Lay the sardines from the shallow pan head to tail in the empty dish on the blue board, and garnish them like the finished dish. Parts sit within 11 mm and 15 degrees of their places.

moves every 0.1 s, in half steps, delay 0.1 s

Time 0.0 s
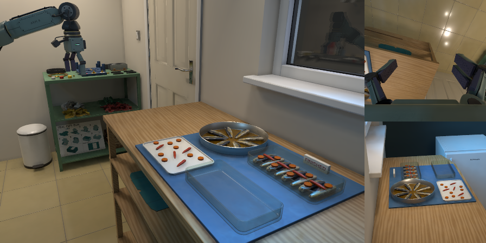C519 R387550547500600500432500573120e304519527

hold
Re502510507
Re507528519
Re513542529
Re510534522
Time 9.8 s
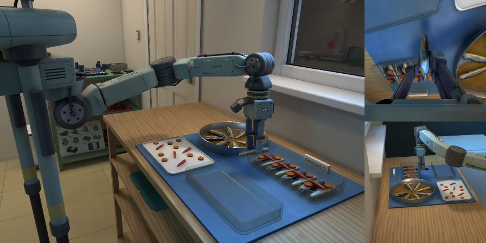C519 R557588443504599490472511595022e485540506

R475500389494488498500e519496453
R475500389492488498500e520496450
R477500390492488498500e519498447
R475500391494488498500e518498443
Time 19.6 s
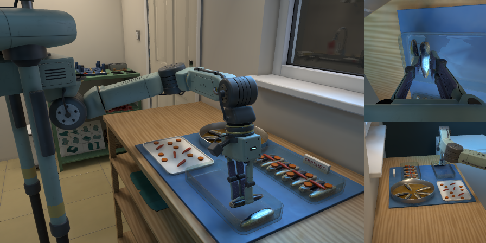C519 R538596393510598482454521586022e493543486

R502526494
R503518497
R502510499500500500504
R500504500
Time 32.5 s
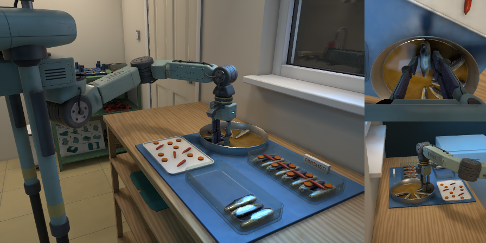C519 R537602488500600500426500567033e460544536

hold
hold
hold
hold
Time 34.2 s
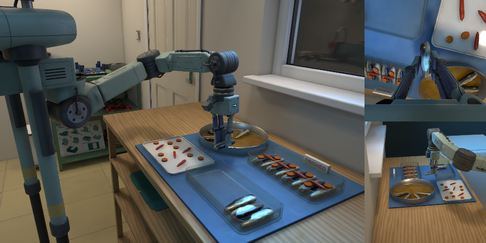C519 R534587454506600493437509577023e470537524

R490500387491514495500e541502449
R491500385491514495500e540498445
R490502387493514496500e539500442
R490504393493514496500e537506442
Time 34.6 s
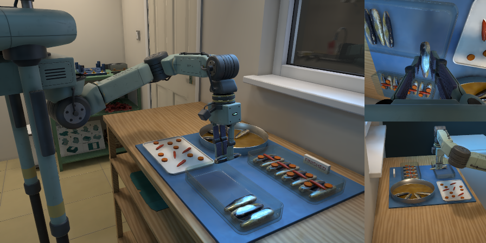C519 R532587428509599487447516583023e481537511

R492510404493512496500e532508447
R494516419495510496500
R497520451
R498522479
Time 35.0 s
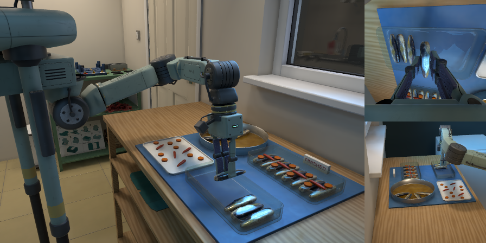C519 R530589411509598483453520586023e486538502

R501516498498500499500
R499506502
hold
hold
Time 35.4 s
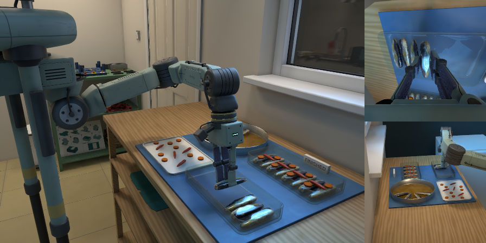C519 R530593408510598482454520586023e487540501

R502506499
R503514497
R504526495
R502532492
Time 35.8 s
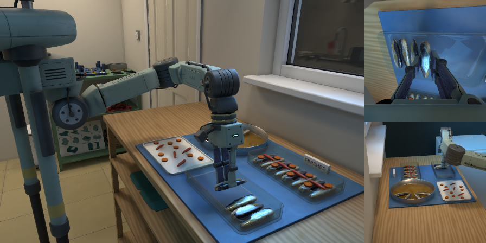C519 R530594408510598482454521586023e487541501

R502532492
R502528494
R503518497
R501510498500498500503e500498500
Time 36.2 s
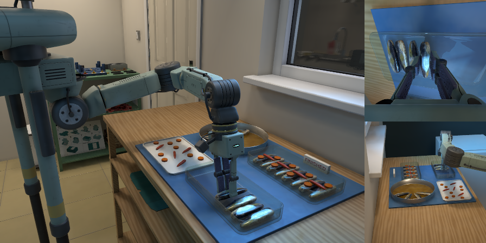C519 R531601406510598482454520587023e489545500

hold
R500500500
R499490502
R498476508
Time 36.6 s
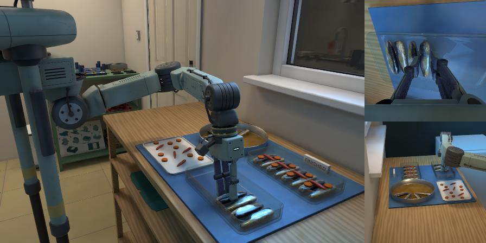C519 R531601406510598482453521586026e489544500

R500456523
R505444543500498500500
R515454571504494501500e472474540
R524472592505492504503e470484548
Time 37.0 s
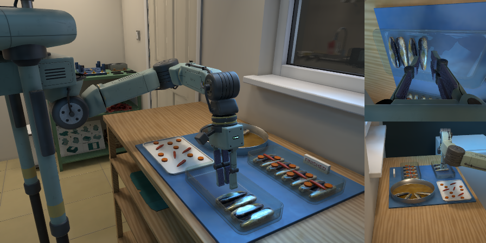C519 R531594410510598482453521586026e487541503

R529490604505490504500e469494552
R530498602505490504500e472502546
R531500602505490504500e471502544
R531500602505490504500e472502540
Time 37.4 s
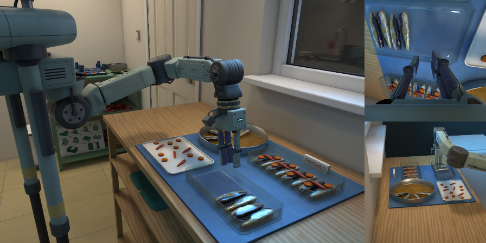C519 R536590430509599486447517583029e480539513

R531502602505490504500e476504535
R533500605505490504500e474502534
R531500604505490504503e477502529
R530500602505490504500e481502524
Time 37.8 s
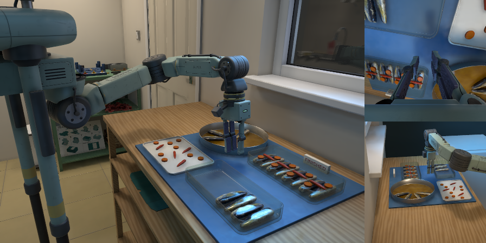C519 R543590452507599490441513580029e475540521

R531500602507490504500e484504518
R533500605507490504500e486502515
R533500605505490504500e489500511
R531500602505490504500e492498508
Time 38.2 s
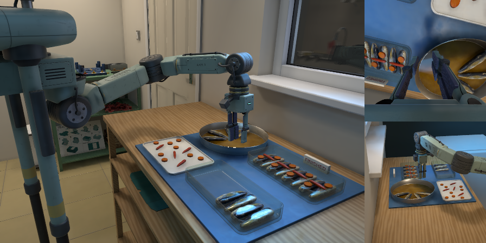C519 R549590473505600494435508576032e471541525

R533500605505490504500
R530500600505492504503
R531502602505490504500
R531502602505490504500
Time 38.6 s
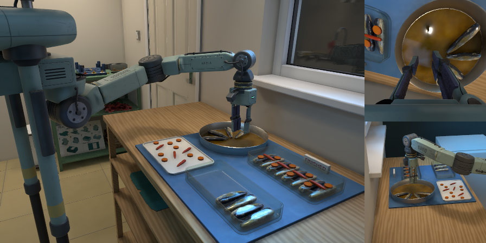C519 R556590494502600497430504571033e470542527

R528506587506492502500e511502489
R523508573e513502489
R515510550502498501500e508504492
R509514527
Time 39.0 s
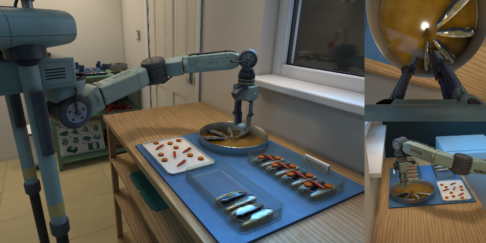C519 R562591515500600500426500567035e473544524

R506508510
R501502502502500499500
hold
hold
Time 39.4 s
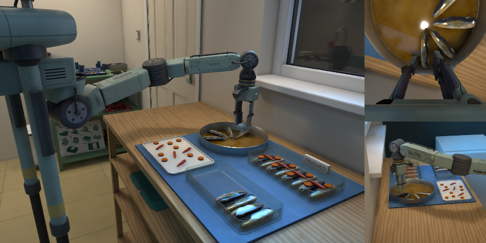C519 R563593517500600500426500567035e474544524

R500508500
R502516501
R502526501500498500500
R500534500
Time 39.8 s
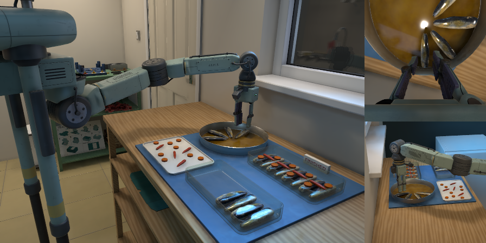C519 R563594517500600500426500567035e473545524

R500534500
R500528500
R500518500
R500512500
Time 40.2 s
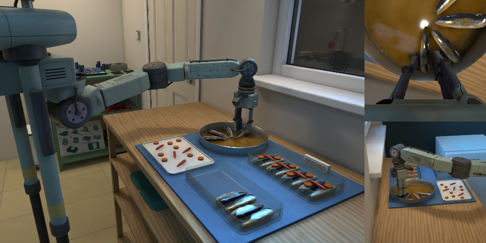C519 R563600517500600500425500567035e473548526

R500506500
hold
R500500500500500500486
hold
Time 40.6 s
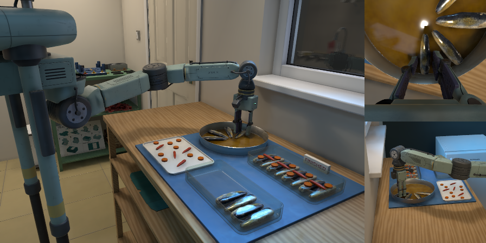C519 R563602517500600500425500567035e473549526

hold
hold
R500498500
R500486500
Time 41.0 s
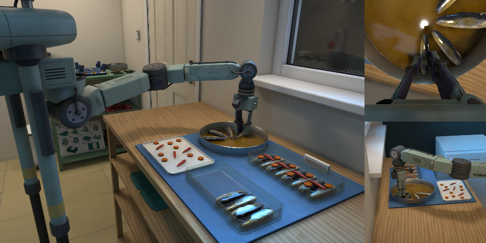C519 R563602517500600500425500567023e473549526

R499470498
R495446488e496466493
R491432473498502499500
R481440441497506497500
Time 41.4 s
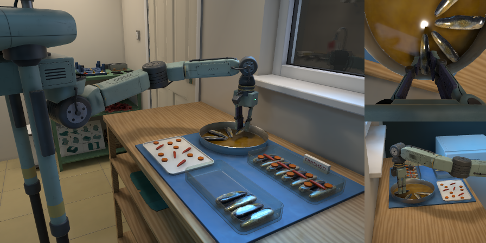C519 R562594516500600500425500567022e473543525

R471464411497510497500
R465486395495512495500e484486514
R465496395495512496500e487490509
R464500392495512496500e493492504
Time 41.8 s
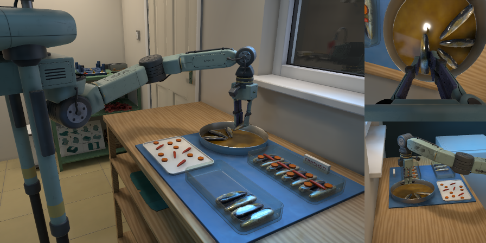C519 R558587500503600498430503571022e470541527

R464500390493512496500e500498500
R464500390493510496500e503500497
R464502390493510496500e508500492
R465502388493512496500e514498485
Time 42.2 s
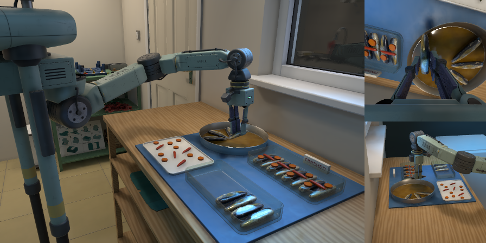C519 R550587478506600494436508576022e469540527

R464500390495512496500e518502482
R464500392494512498500e521502477
R466500393492512498500e522498473
R466500393493510496500e523494469
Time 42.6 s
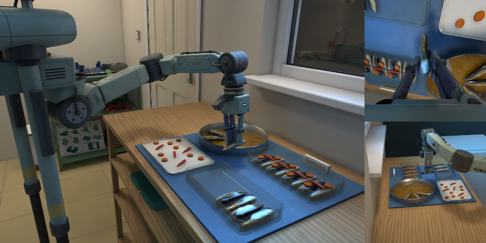C519 R542588453508599490443513581022e474539522

R464500390493510496500e526498466
R464502392492512498500e530500461
R466504393492512498500
R469510404494510498500
